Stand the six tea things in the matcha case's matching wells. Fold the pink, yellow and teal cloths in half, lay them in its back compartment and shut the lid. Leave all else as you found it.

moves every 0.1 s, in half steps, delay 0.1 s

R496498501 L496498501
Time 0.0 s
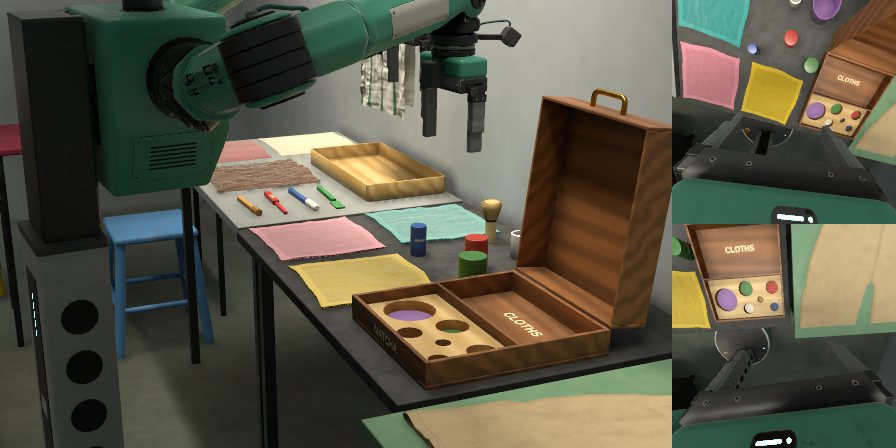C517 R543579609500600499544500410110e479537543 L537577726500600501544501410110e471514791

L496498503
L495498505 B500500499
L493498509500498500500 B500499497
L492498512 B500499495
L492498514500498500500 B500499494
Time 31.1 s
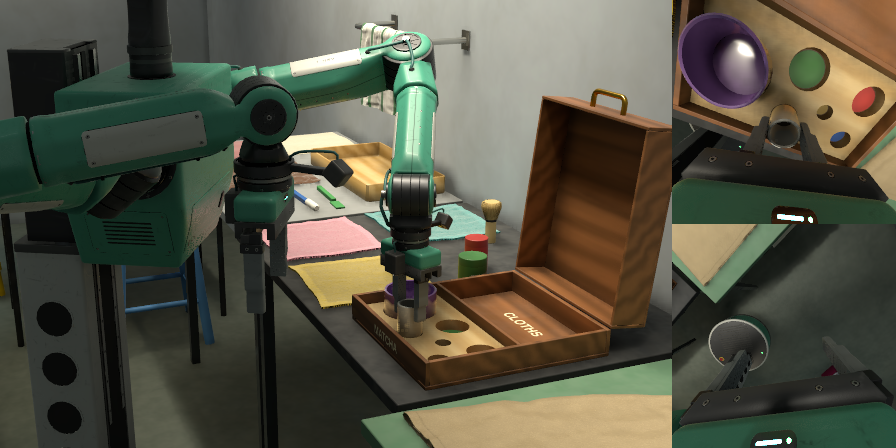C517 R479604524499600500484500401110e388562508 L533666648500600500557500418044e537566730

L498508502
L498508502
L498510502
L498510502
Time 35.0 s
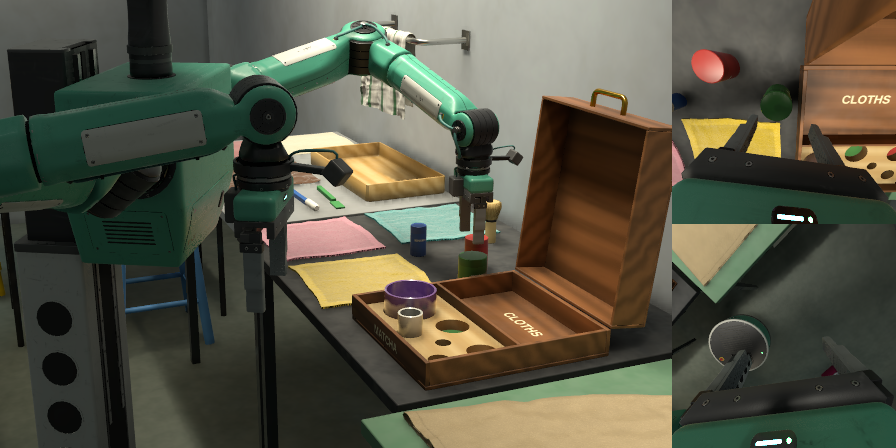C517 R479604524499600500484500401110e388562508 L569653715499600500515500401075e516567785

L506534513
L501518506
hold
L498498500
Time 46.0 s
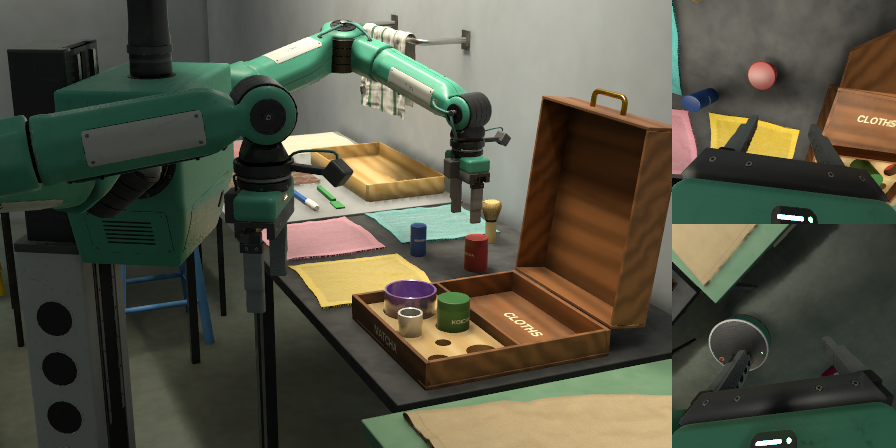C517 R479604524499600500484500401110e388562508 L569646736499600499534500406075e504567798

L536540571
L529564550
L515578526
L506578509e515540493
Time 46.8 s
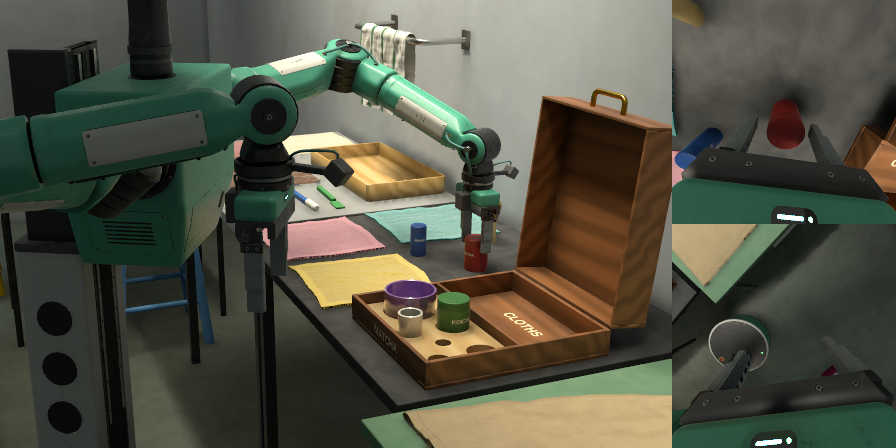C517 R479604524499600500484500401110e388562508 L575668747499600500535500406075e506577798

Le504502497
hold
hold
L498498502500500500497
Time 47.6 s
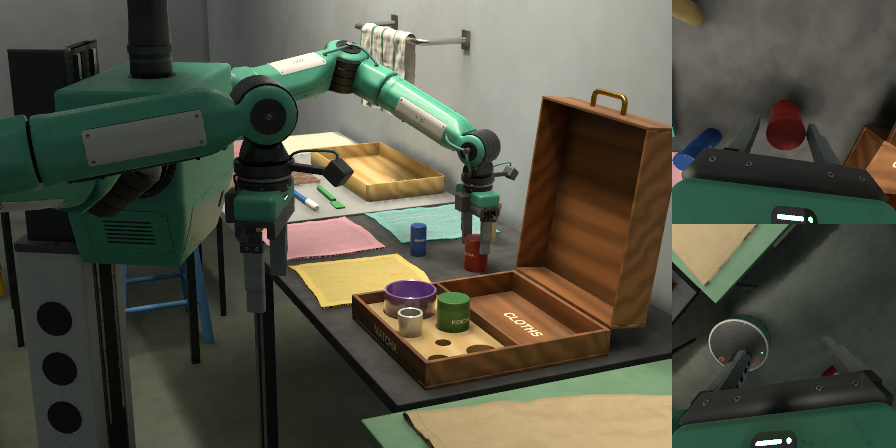C517 R479604524499600500484500401110e388562508 L575668747499600500535500406069e506577798

hold
L498498500500500500497
hold
L498498500500500500497
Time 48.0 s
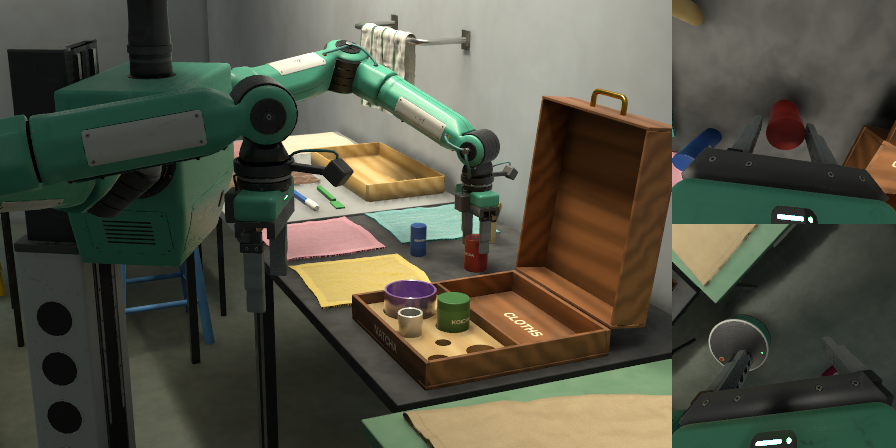C517 R479604524499600500484500401110e388562508 L575668747500600500535500406063e506577798

hold
L498498500500500500497
hold
L500500500500500500497
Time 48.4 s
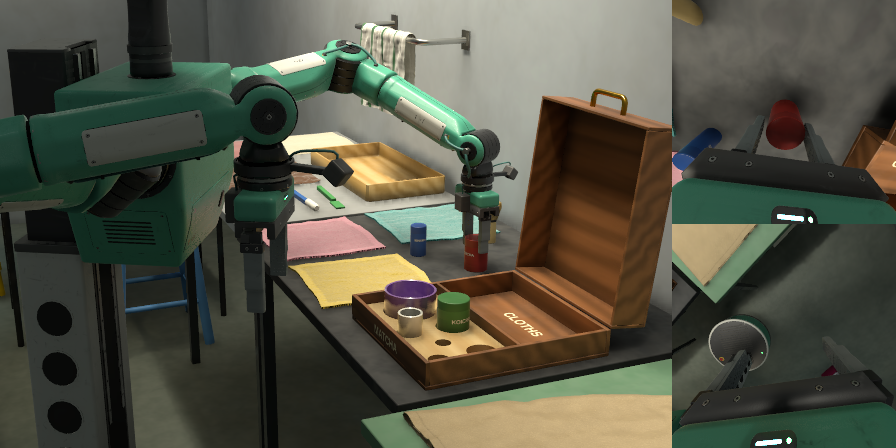C517 R479604524499600500484500401110e388562508 L575668747500600500535500406057e506577798

hold
L498498502500500500497
hold
L498498500500500500497
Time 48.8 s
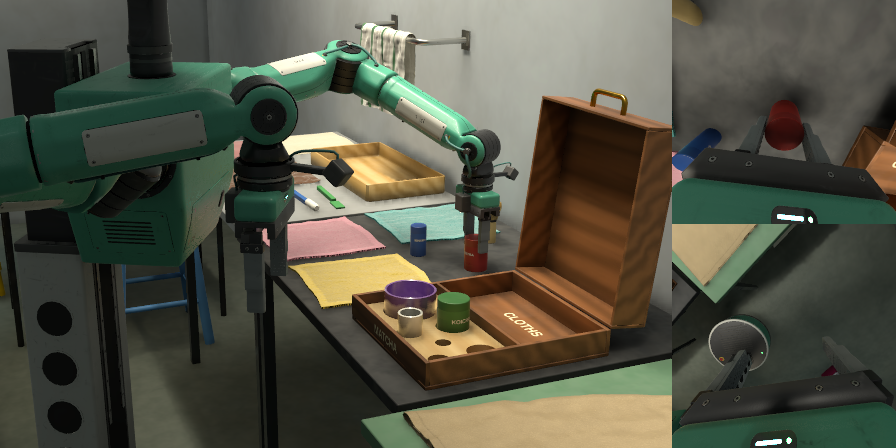C517 R479604524499600500484500401110e388562508 L575668747500600500535500406051e506577798

hold
L498498500500500500497
hold
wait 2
L498476498
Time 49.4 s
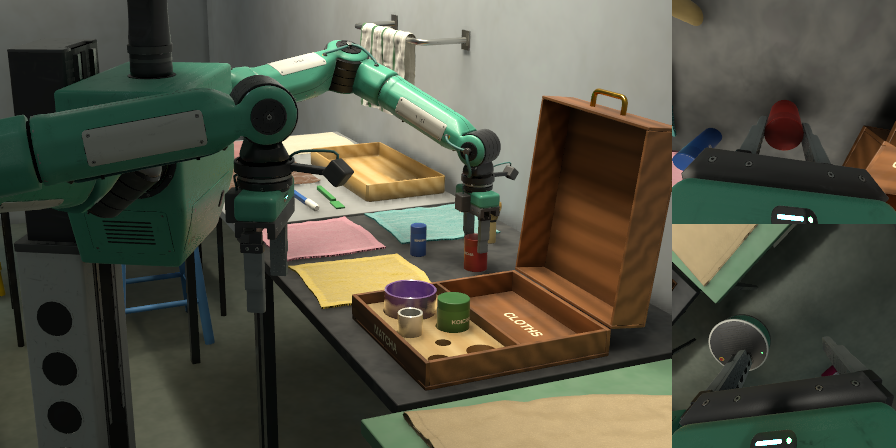C517 R479604524499600500484500401110e388562508 L575668747500600500535500406049e506577798

L495450497
L495420495500500498500
L492406491
L487408470
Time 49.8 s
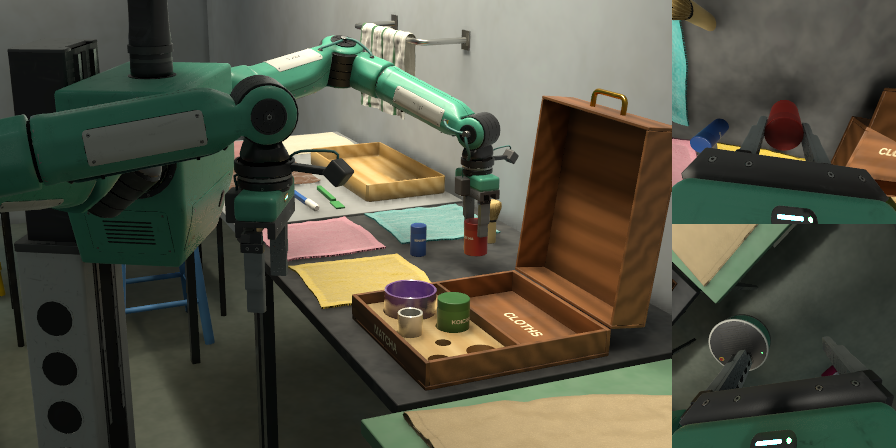C517 R479604524499600500484500401110e388562508 L575654746500600500535500406049e503573800

L484426444500502500500e511466484
L481454422e526470471
L478476408e536478461
L475490403e541486456
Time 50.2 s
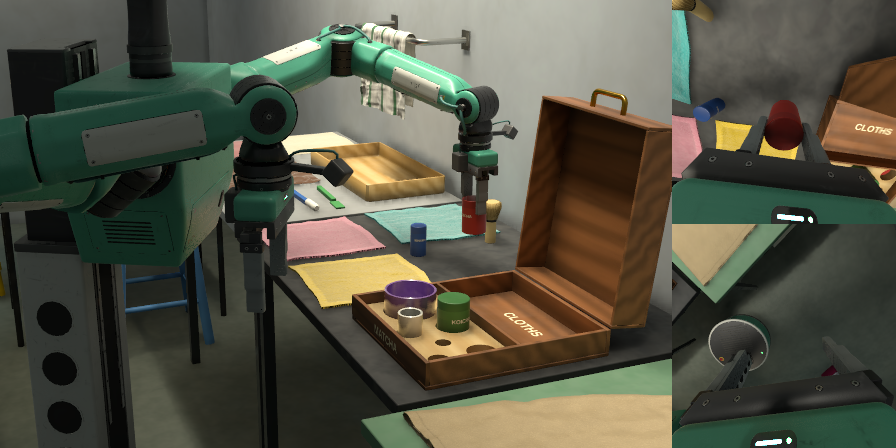C517 R479604524499600500484500401110e388562508 L571643730501600500534500406049e507567795

L475492401e543486452
L473494401e544488448
L473492403e543488444
L475492403e544486438
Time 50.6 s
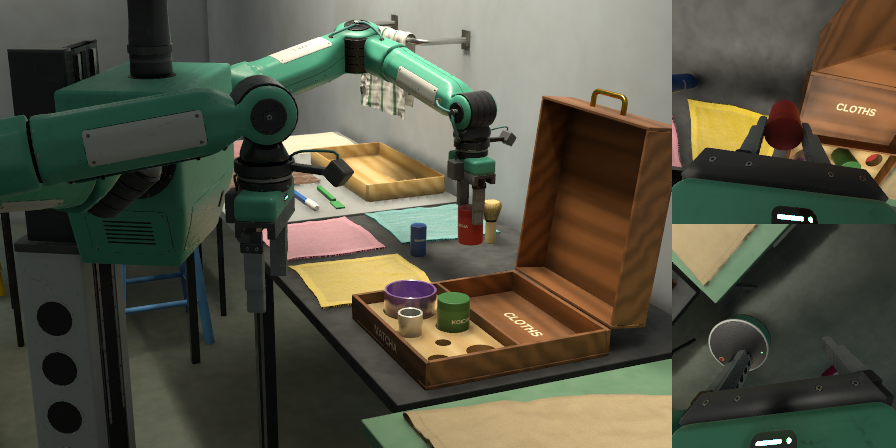C517 R479604524499600500484500401110e388562508 L566642709501600500534500406049e516564785

L475492401e543484432
L479492400
L483494401
L489496400
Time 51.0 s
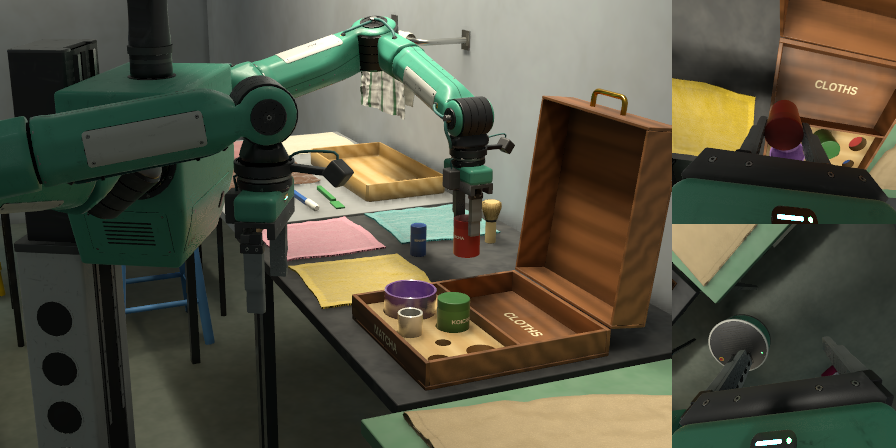C517 R479604524499600500484500401110e388562508 L562641688501600500534500406049e525561770

L493498400e539494410
L497500399
L499500399
L499500401
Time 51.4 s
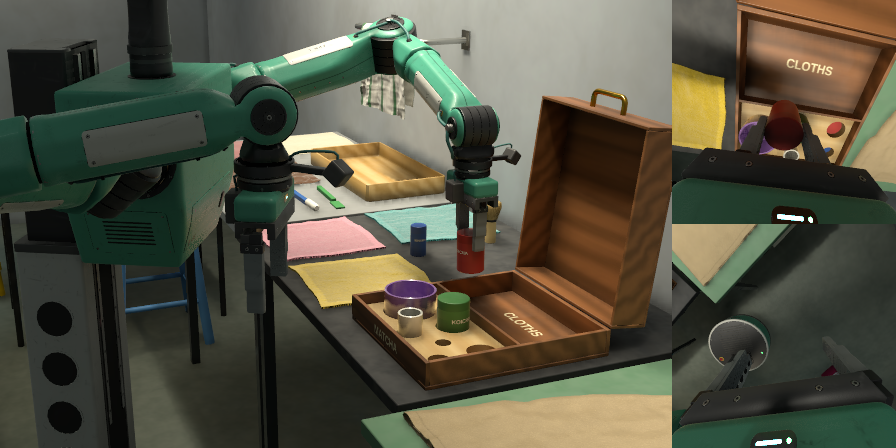C517 R479604523499600500484500401110e388562508 L561641665501600500534500406049e532561751

L500498403
L499500401e518506402
L499500401e513506398
L499506401e509514399
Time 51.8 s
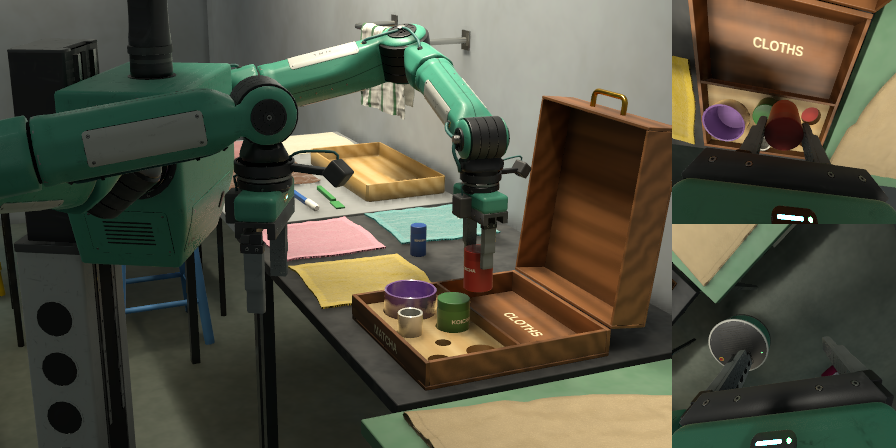C517 R479604524499600500484500401110e388562508 L562641644501600500534500406049e536562730

L499516409e505520408
L497536436
L496554464
L496554487
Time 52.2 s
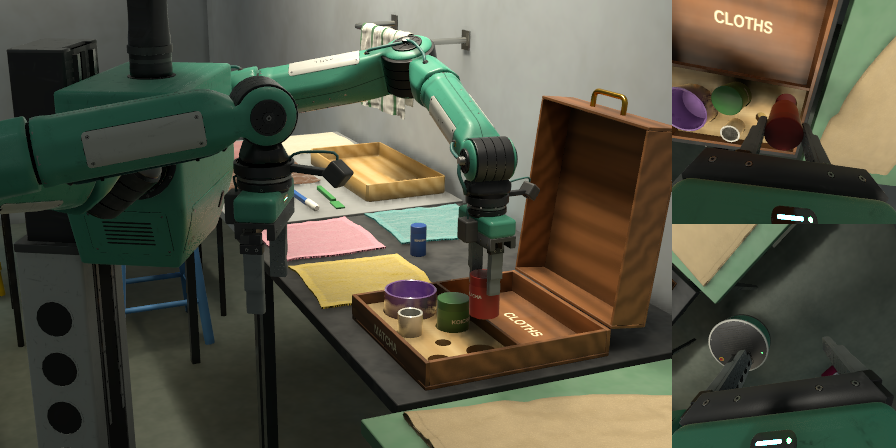C517 R479604523499600500484500401110e388562508 L562649629501600500534500406049e537568715

L495540497
L498518502
hold
hold
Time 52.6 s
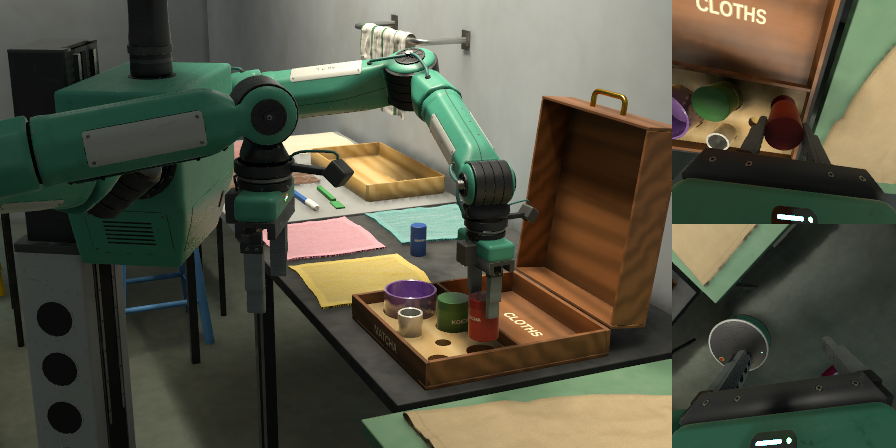C517 R479604524499600500484500401110e388562508 L561655628501600500534500406049e537571714

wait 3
L498500502
L499506504
L499510504
L499510504
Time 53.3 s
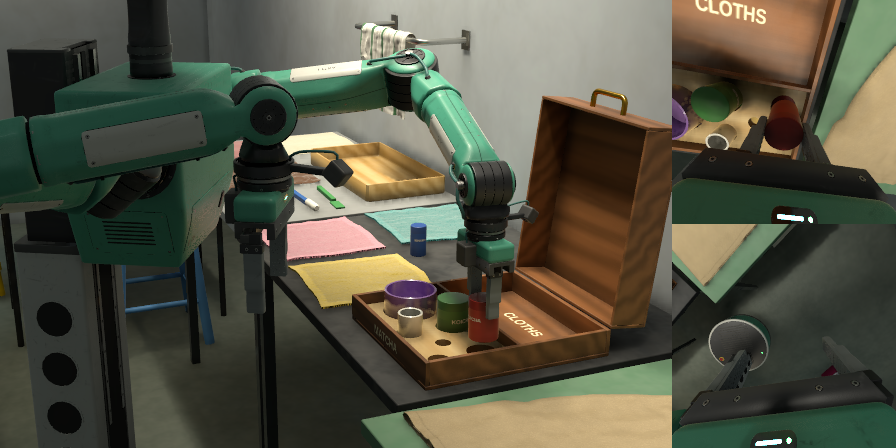C517 R479604524499600500484500401110e388562508 L561656628501600500534500406049e537572714

L498508502
L499508504
L499508504
L498510502
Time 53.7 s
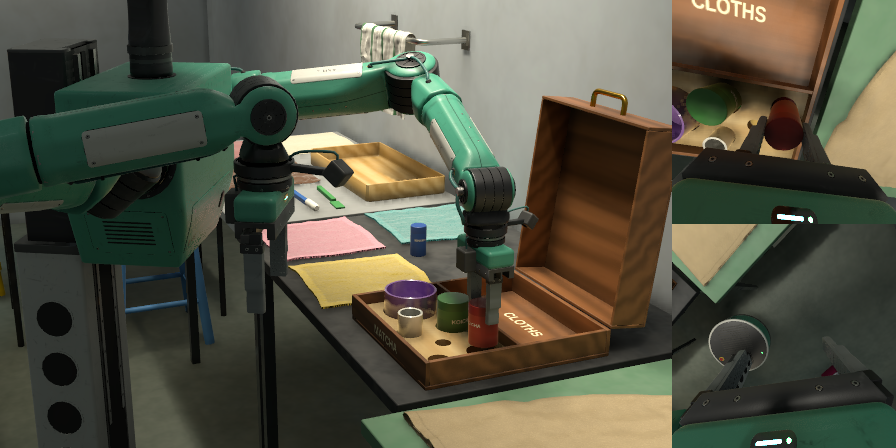C517 R479604524499600500484500401110e388562508 L561658628501600500534500406049e538573714

L498510502
L498510502
L498508502
L498508502
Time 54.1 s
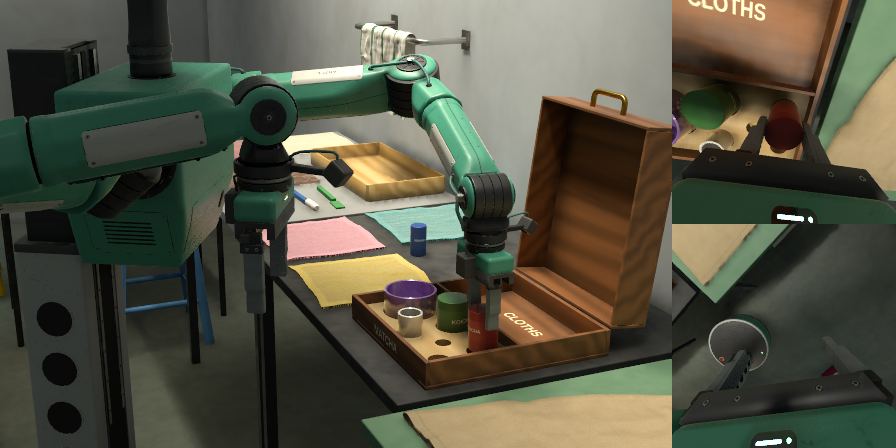C517 R479604524499600500484500401110e388562508 L561661629501600500534500406049e538575714

L498508502
L498510502
L498510500
L498510500
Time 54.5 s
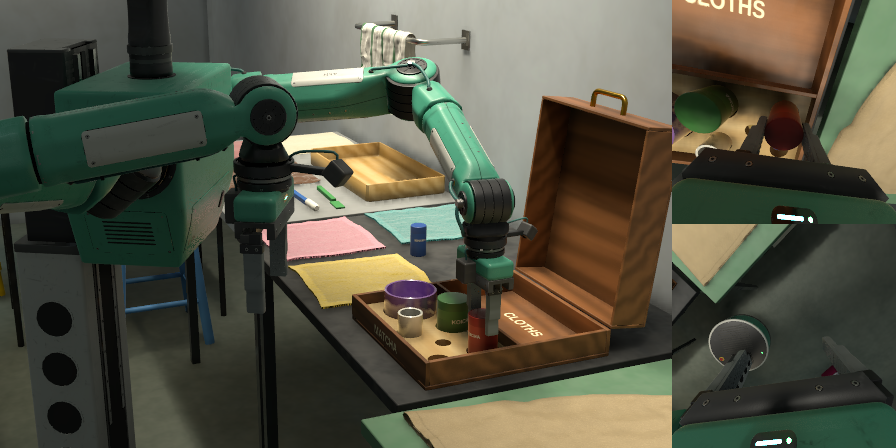C517 R479604524499600500484500401110e388562508 L561663629501600500534500406049e538576713

L498510502
L498510502
L498508502
L498508502
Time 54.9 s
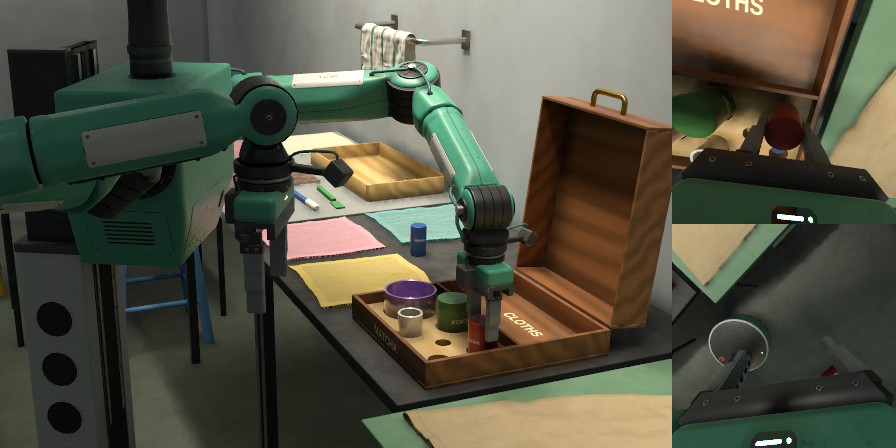C517 R479604524499600500484500401110e388562508 L561666628501600500534500406049e538578713

L498510502
L498498502
hold
hold
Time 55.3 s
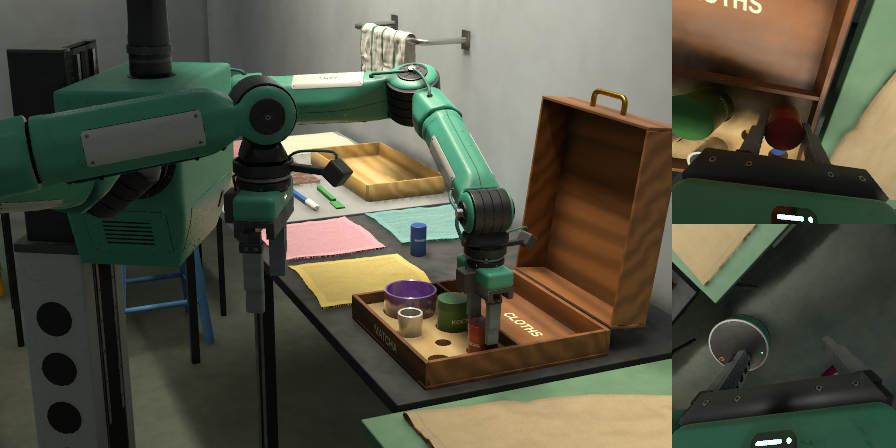C517 R479604524499600500484500401110e388562508 L561666628501600500534500406049e538578713

hold
hold
hold
L498498502500500500512
hold
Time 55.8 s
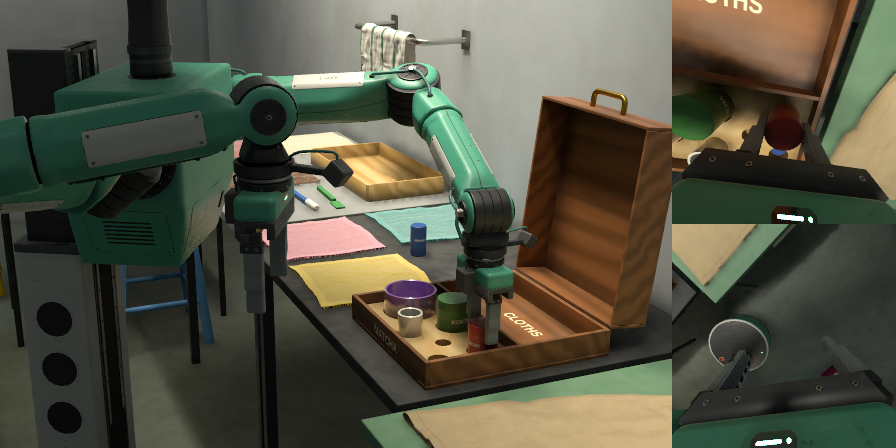C517 R479604524499600500484500401110e388562508 L561667628501600500534500406060e538578713

hold
hold
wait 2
L498474502
L498448502
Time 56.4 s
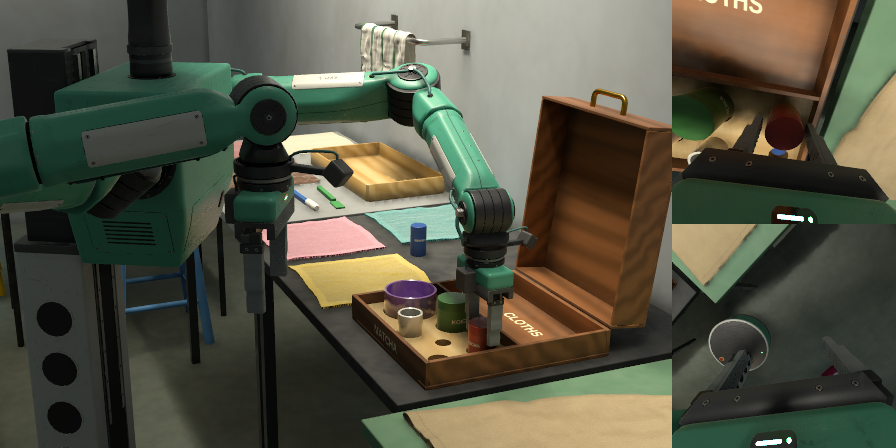C517 R479604524499600500484500401110e388562508 L561665628501600500534500406061e538577713

L497424507
L495416517
L494432550
L491462579
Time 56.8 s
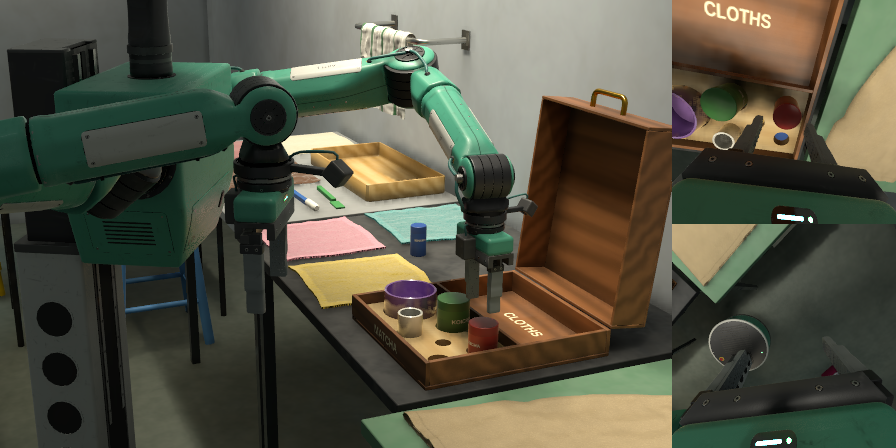C517 R479604523499600500484500401110e388562508 L561650633501600500534500406061e537568720

L490484595e494478586
L489494601e491482589
L489498601
L489500601
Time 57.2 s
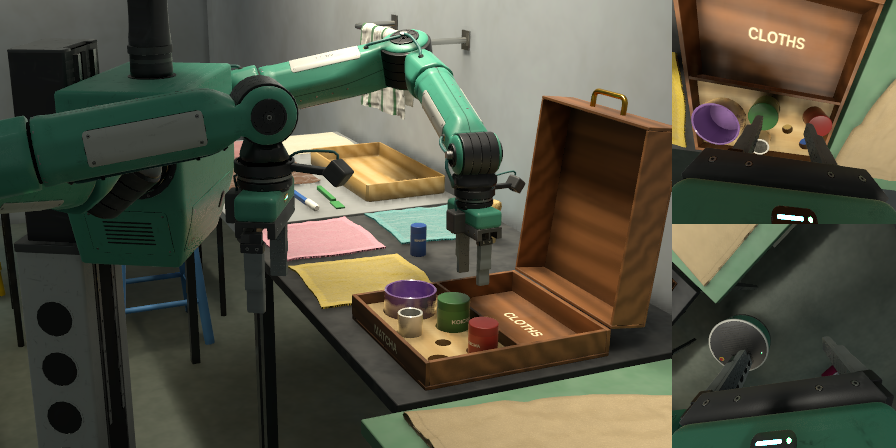C517 R479604524499600500484500401110e388562508 L559648653501600500534499406061e535564740

L489500599
L489498601
L489498599e471496582
L489500599500500502503e466496585
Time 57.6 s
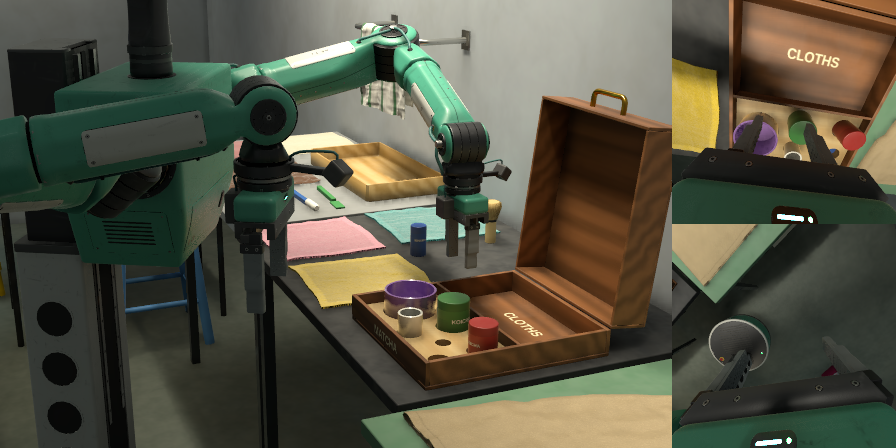C517 R479604524499600500484500401110e388562508 L557648674501600500534499406061e530564759

L489498601e462500584
L489498601e457502582
L489500601
L489500599
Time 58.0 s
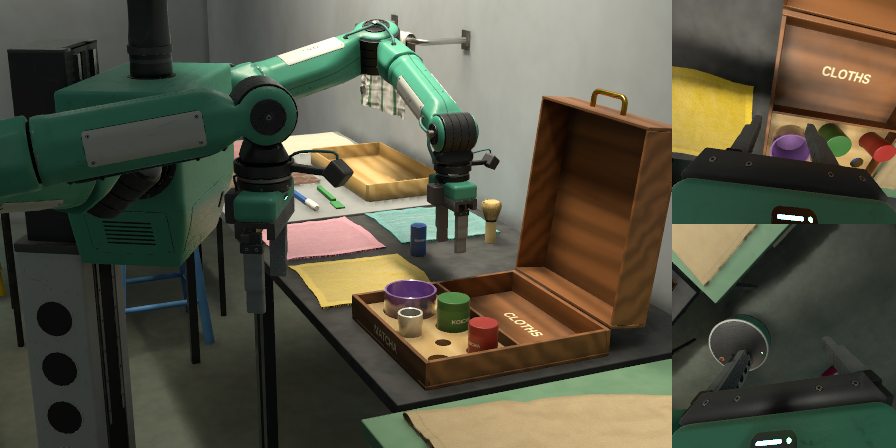C517 R479604524499600500484500401110e388562508 L554648696500600499534499406064e520564778

L489500601
L489498601
L489498601e439512569
L489498599e436508564
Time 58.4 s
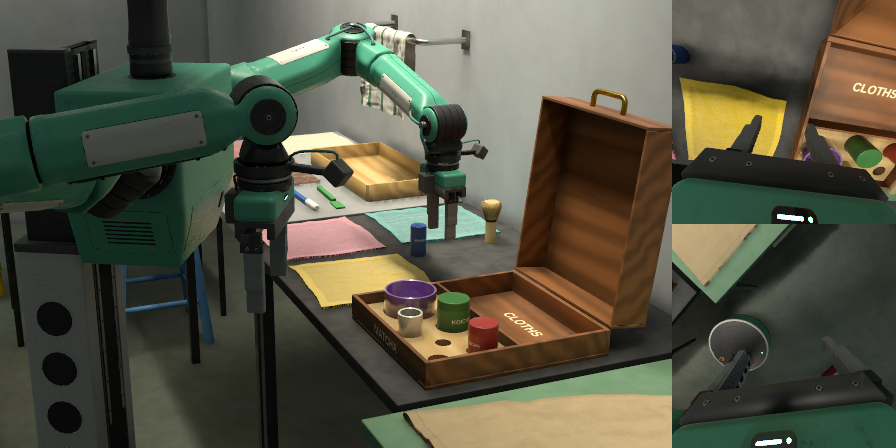C517 R479604524499600500484500401110e388562508 L552648717500600499534499406064e507567795

L489500599
L489500601
L489500599
L489500601
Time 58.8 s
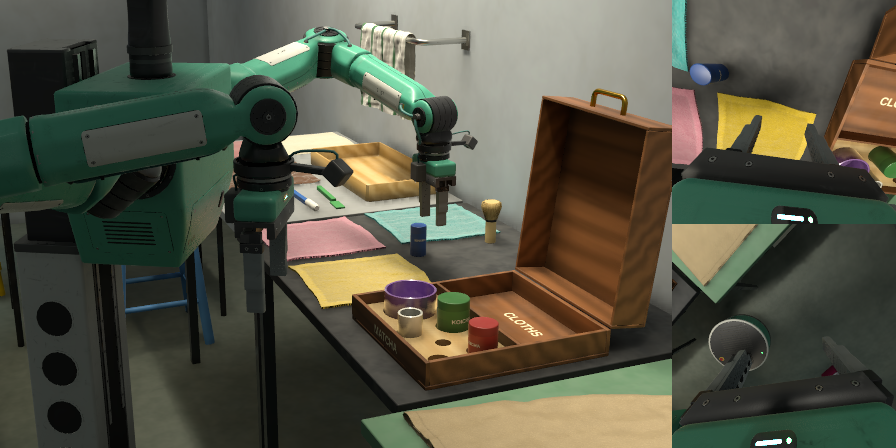C517 R479604524499600500484500401110e388562508 L550648738500600499534499406064e492572808

L489498599
L489498599
L490504597
L490514595
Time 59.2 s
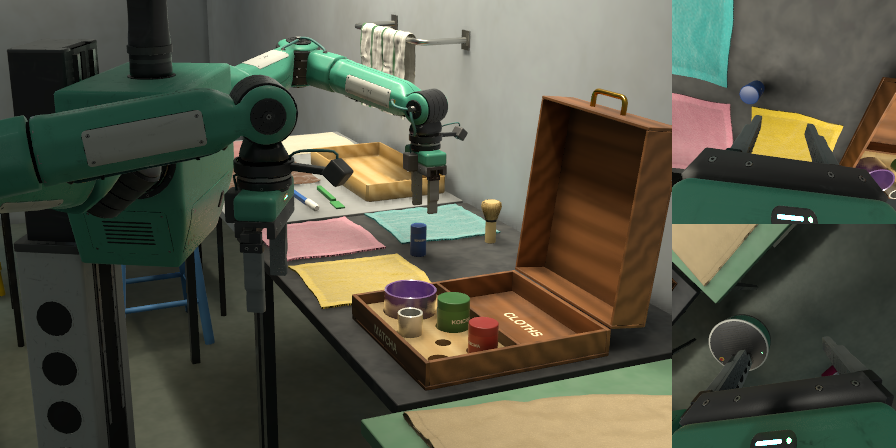C517 R479604524499600500484500401110e389562508 L548648759500600499534499406064e476579817

L491538579
L492560560
L496574535
L498574513
